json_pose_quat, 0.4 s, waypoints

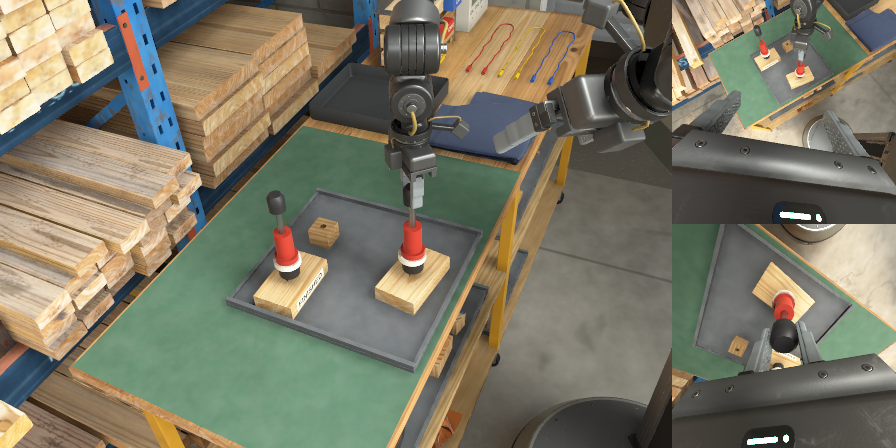R 481 -210 245, 0 0 -100, -19 98 0, 33. L 383 104 560, 36 -58 -73, -93 -28 -24, 110. Camera 648 690 982, -2 -75 -66, -99 10 -9
{"right": {"position": [0.481, -0.210, 0.245], "rotation": [0.001, -0.094, 0.996, 0.000], "gripper": 0.033}, "left": {"position": [0.383, 0.104, 0.560], "rotation": [0.119, 0.721, -0.588, 0.346], "gripper": 0.110}}

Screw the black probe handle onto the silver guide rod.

{"right": {"gripper": 0.043}, "left": {"rotation": [0.118, 0.721, -0.588, 0.347]}}
